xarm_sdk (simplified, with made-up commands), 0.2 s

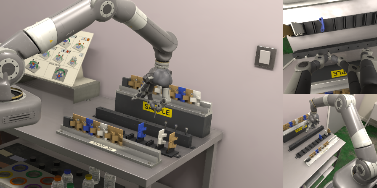R 752 -24 142, 0 7 -100, -3 100 7, 6, tips 0 -16 175, 30 106 171, 0 14 178, -30 113 166. Base. Camera -623 -1369 775, 66 69 -29, 74 -67 8
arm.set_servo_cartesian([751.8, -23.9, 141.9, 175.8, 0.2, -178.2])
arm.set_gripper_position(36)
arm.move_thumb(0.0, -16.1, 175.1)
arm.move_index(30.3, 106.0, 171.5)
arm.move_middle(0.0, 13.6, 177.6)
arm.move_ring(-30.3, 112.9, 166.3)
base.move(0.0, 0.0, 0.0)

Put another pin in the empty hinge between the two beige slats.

arm.set_servo_cartesian([708.7, -26.9, 159.6, 175.6, 0.2, -179.5])
arm.set_gripper_position(0)
arm.move_thumb(0.0, -8.4, 172.0)
arm.move_index(30.3, 109.2, 168.9)
arm.move_middle(0.0, 0.1, 171.9)
arm.move_ring(-30.3, 105.0, 171.3)
